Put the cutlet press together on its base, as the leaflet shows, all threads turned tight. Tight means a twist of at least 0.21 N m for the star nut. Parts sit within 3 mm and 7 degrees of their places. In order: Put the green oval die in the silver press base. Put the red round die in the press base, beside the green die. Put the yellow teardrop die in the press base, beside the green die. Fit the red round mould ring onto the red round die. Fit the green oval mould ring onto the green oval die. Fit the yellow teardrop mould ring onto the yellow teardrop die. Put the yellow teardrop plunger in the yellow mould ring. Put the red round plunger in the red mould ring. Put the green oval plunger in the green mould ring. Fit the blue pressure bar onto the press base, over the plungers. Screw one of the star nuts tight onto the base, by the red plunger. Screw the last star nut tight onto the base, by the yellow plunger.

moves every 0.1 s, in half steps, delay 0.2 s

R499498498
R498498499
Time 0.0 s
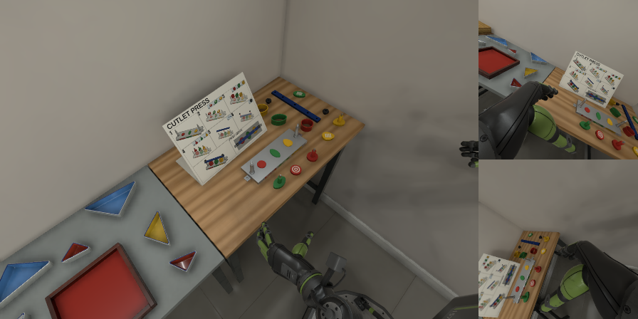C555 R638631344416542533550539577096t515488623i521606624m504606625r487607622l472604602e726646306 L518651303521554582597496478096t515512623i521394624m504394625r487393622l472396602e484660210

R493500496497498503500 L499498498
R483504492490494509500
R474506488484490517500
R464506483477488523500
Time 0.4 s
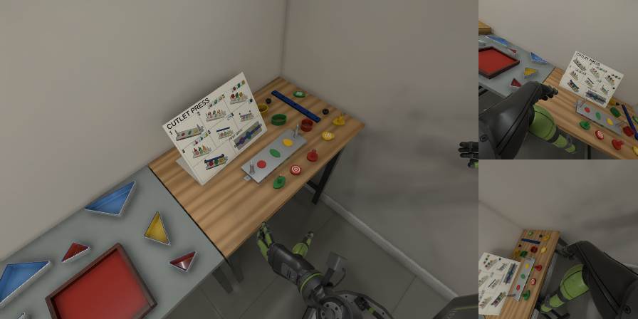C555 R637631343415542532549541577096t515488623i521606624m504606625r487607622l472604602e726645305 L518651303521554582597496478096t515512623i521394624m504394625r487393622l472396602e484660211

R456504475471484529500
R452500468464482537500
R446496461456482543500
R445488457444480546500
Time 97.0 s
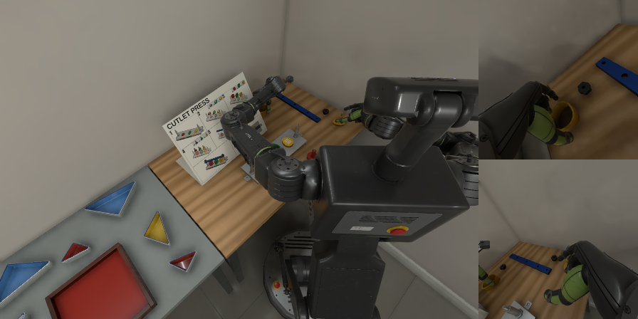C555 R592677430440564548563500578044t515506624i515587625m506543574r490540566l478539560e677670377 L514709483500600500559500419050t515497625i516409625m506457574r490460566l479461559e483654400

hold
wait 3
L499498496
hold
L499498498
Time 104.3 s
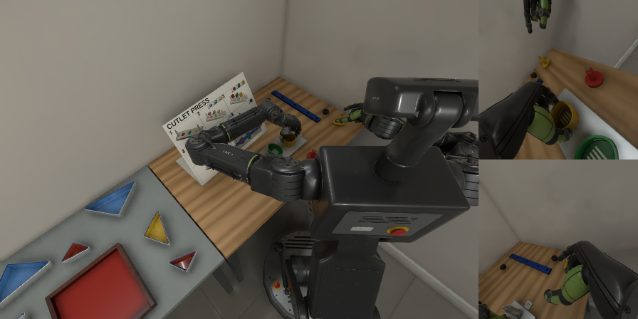C555 R592677430440564548563500578044t515506624i515587625m506543574r490540566l478539560e677670377 L541703425501600500408501460037t516490624i515422625m506455563r490457556l478458551e455654375

L499508498
L499510498
hold
L501502498
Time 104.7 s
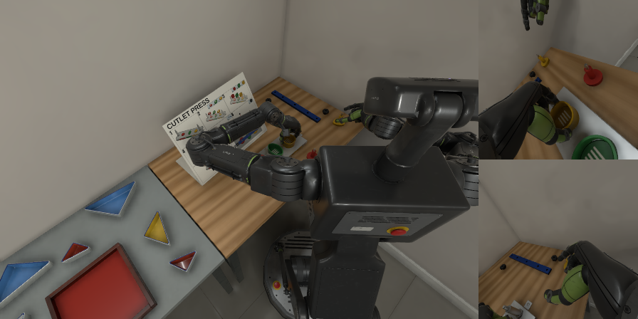C555 R592677430440564548563500578044t515506624i515587625m506543574r490540566l478539560e677670377 L541706425501600500408501461037t516490624i515422625m506455563r490457556l478458551e455655375

hold
hold
L501498498
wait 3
L501498498
hold
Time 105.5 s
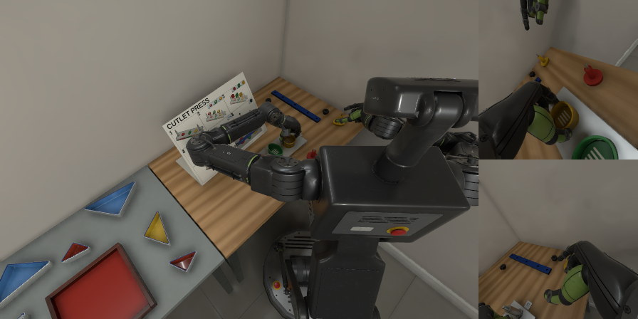C555 R592677430440564548563500578044t515506624i515587625m506543574r490540566l478539560e677670377 L541706425501600500408501460037t516490624i515422625m506455563r490457556l478458551e456655375

Lt500486499
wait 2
R520490499502490499500 L499500498t500492500i500508500
R541482499502480499500 L499502498t500499500i500501500
R562482500499472498500 Lt500502500i500498500
R573490501499464498500 L501498498t501504500i501496500
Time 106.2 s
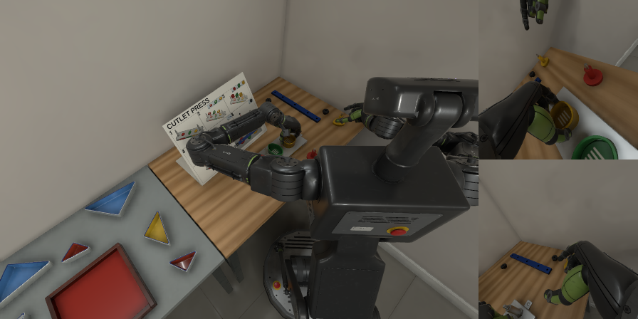C555 R594676430439564546560500580044t515506624i515587625m506543574r490540566l478539560e679669375 L541706425501600500408501461037t515490624i515422625m506455563r490457556l478458551e456655375

R579498501500460500500 L501474498500498500500t501507500i501491500m500501502r500501502l500501501
R577502500501462502500 L502444499500496500500t500506500i500491500m500501506r500501504l500502504
R560506500501472502500 L509424504495486497500t500501500i500494500m500502507r500502507l501503504
R540512502501482502500 L517418508490476494500t499498500m500501507l501501505
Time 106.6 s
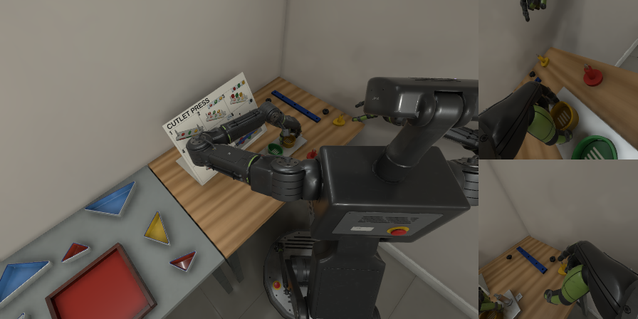C555 R608675430430565529538500592044t515506624i515587625m506543574r490540566l478539560e698657355 L541704425501600500408501460043t516494624i515417625m506456563r490457556l478458551e455655375

R519508501 L525432514487470491500m500500505r500500503
R506502500500498500500 L529450517485468492500m500499504r500500502l500500503
L531462516487468489500r500500502
L535468515489468489500r500500502l500500502
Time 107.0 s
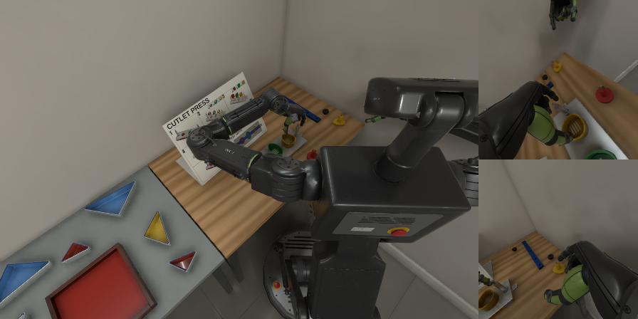C555 R618677430425564518524500597044t515506624i515587625m506543574r490540566l478539560e704650345 L545689427505600494416501446046t515495624i515411625m506457572r490459563l478460556e457651379

L538474517489466489500r500500502
L540478518489466489500l501500501
L540484518491466488500
L541486520492466486500e528500526
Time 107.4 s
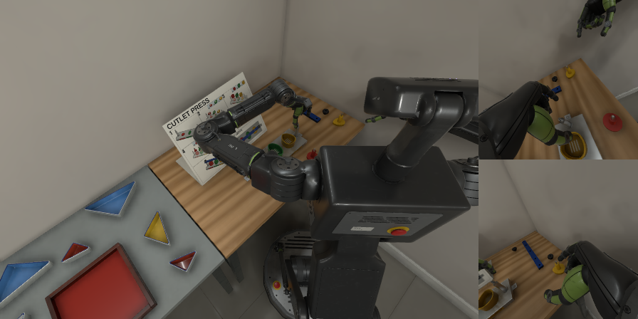C555 R618677430425564518524500597044t515506624i515587625m506543574r490540566l478539560e704649345 L553682430515598487432501427046t515495624i515411625m506456574r490459565l478461559e462650386

L540490518492468486500l500500501
L542492518494468485500
L542496518494466485500
L542498518494466485500
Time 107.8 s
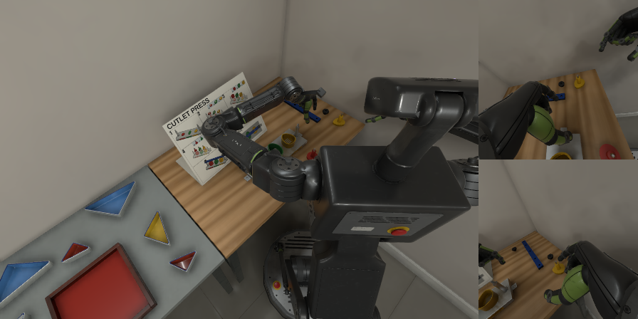C555 R618677430425564518524500597044t515506624i515587625m506543574r490540566l478539560e704650345 L563679435528595485452500412046t515495624i515411625m506456574r490459566l479461559e468651391

L542500518496466485500
L542502518498466484500
L542504518498466484500
L542506516500466484500
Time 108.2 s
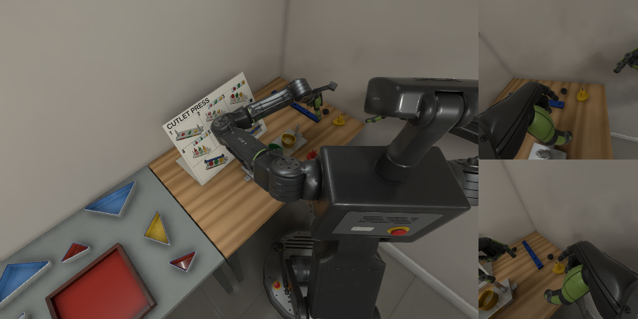C555 R618677430425564518524500597044t515506624i515587625m506543574r490540566l478539560e704650345 L572678439540591489473500404046t515495624i515411625m506456574r490459566l478461560e476654396

L539510514500468484500
L539514514500468484500
L537518515502466483500
L537520513504466482500
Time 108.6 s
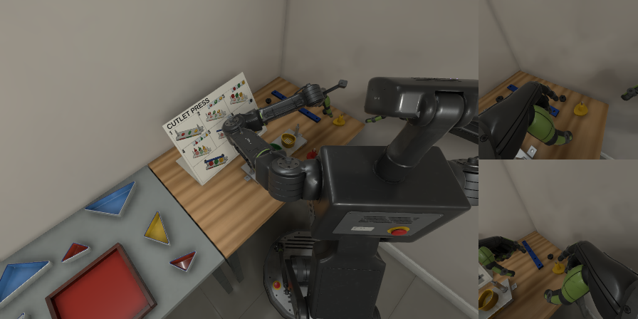C555 R618677430425564518524500597044t515506624i515587625m506543574r490540566l478539560e704650345 L583680444553585501501500400046t515495624i515411625m506456574r490459566l478461560e485660399

L534526511504466484500e550536501
L532532510505466486500e549536499
L529546507506466486500e549546491
L524560506506468486500e545554482
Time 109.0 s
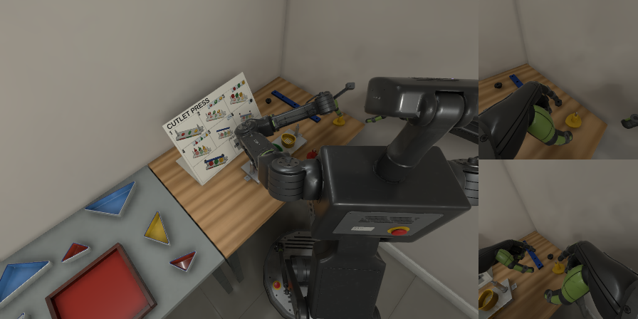C555 R618677430425564518524500597044t515506624i515587625m506543574r490540566l478539560e704649345 L592685448561577516526500403046t515495624i515411625m506456574r490459566l478461560e496669400

L515558502506478490500e530544479
L504546499503490495500
L498524499501496498500
L498508499
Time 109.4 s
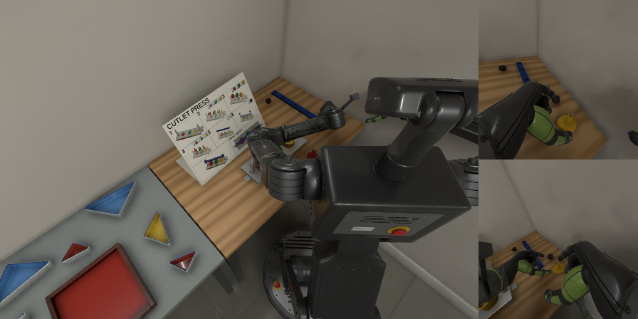C555 R618677430425564518524500597044t515506624i515587625m506543574r490540566l478539560e704650345 L598696450563570533547500411046t515495624i515411625m506456574r490459566l478461560e505679397

hold
hold
L506508509t500489500i499512500
L517520518
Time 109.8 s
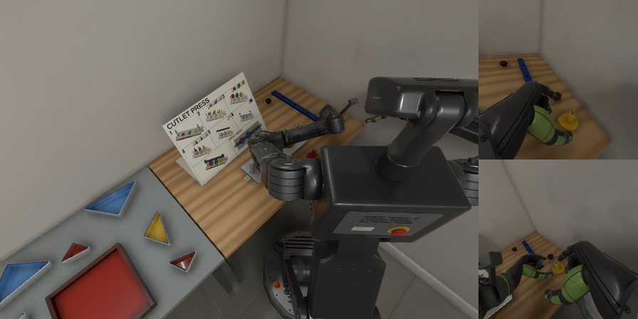C555 R618677430425564518524500597044t515506624i515587625m506543574r490540566l478539560e704650345 L598700450563569535548500412046t515495624i515411625m506456574r490459566l478461560e506681396

L524528520t500489500i500511500
L527528515t500491500i500511500
L522520511t500491500i500506500
L514512505t500493500i500506500
